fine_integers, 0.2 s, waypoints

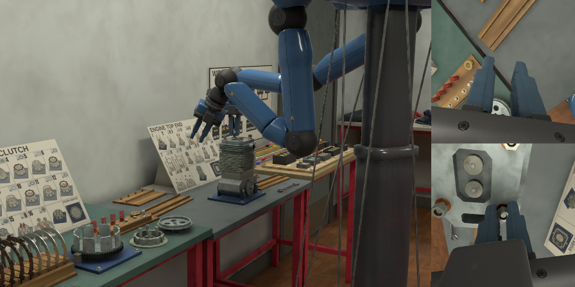R 601 138 1032, 0 0 -100, 63 78 0, 12. L 363 389 1066, 44 27 -85, -28 -86 -42, 22. Base. Camera -1345 1064 1349, 90 -39 -17, -40 -92 0
60116,13766,103176,-10537,-29596,-4,1228,36347,38940,106616,-26645,5216,-5607,2228,0,0,0

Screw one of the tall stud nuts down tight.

60136,13775,103142,-17497,-26091,-1,28,36376,38962,106600,-26646,5216,-5608,2228,14,-1,0
